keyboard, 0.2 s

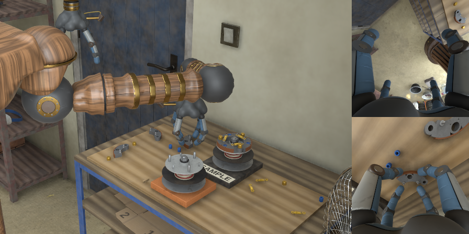R 70 859 1618, 0 100 0, 65 0 76, 60, tips 0 -40 179, 39 0 179, 0 40 179, -40 0 179. L -386 587 1788, 0 100 0, 87 0 -50, 195, tips 0 110 179, 110 0 179, 0 -110 179, -110 0 179. Camera 900, 1 43 90, 100 -2 0

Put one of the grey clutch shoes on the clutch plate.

R> f9
